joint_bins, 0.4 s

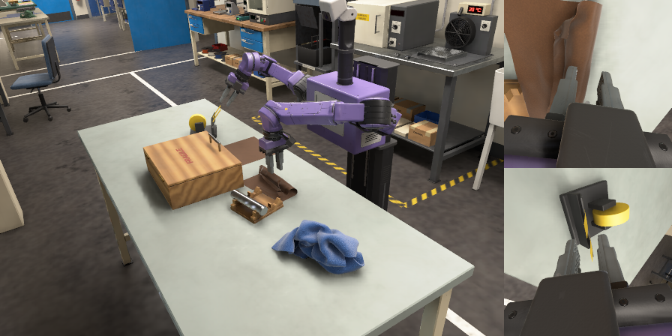R joints 151 80 60 133 -60 -116 19, 447 -335 1039, 57 -25 -78, 72 -31 62, 25. L joints 125 39 64 102 -34 -100 -2, 486 150 931, 0 0 -100, -100 -4 0, 28. Torso joints 625. Base. Camera 1118 1264 1644, -38 -79 -48, -88 47 -8

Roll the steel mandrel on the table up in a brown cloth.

128 128 128 128 128 128 128 69 132 138 125 139 126 128 129 131 128 128 128 128
